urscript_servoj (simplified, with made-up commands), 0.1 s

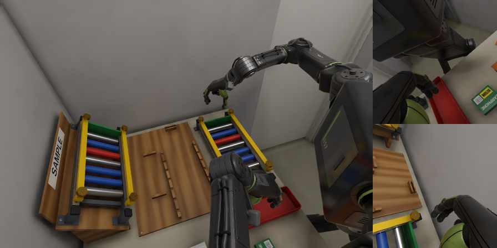R joints 74 70 -72 124 53 -80 67, 463 -302 194, 0 0 -100, 97 -23 0, 60, tips 15 9 124, 24 85 125, 6 84 125, -10 40 66, -21 39 59. L joints 93 48 -94 127 126 -77 -77, 247 119 193, 0 0 -100, 87 49 0, 60, tips 15 -10 124, 23 -85 125, 6 -84 125, -10 -40 66, -22 -39 60. Torso joints 462. Base. Camera 329 420 782, 26 -67 -70, -95 -31 -6
right: servoj([1.2970, 1.2281, -1.2631, 2.1643, 0.9259, -1.3969, 1.1776])
right: rq_move(94)
right: set_thumb([0.015, 0.009, 0.124])
right: set_index([0.024, 0.085, 0.125])
right: set_middle([0.006, 0.084, 0.125])
right: set_ring([-0.010, 0.040, 0.066])
right: set_little([-0.021, 0.039, 0.059])
left: servoj([1.6252, 0.8374, -1.6465, 2.2169, 2.2015, -1.3398, -1.3393])
left: rq_move(96)
left: set_thumb([0.015, -0.010, 0.124])
left: set_index([0.023, -0.085, 0.125])
left: set_middle([0.006, -0.084, 0.125])
left: set_ring([-0.010, -0.040, 0.066])
left: set_little([-0.022, -0.039, 0.060])
set_torso([0.462])
set_base([0.000, 0.000, 0.0000])

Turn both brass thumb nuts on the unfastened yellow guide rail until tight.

right: servoj([1.2970, 1.2319, -1.2622, 2.1654, 0.9272, -1.3955, 1.1759])
right: rq_move(95)
right: set_little([-0.021, 0.039, 0.058])
left: servoj([1.6257, 0.8369, -1.6462, 2.2179, 2.2019, -1.3402, -1.3388])
left: set_index([0.023, -0.084, 0.125])
left: set_little([-0.021, -0.039, 0.060])
set_base([0.000, 0.000, -0.0005])
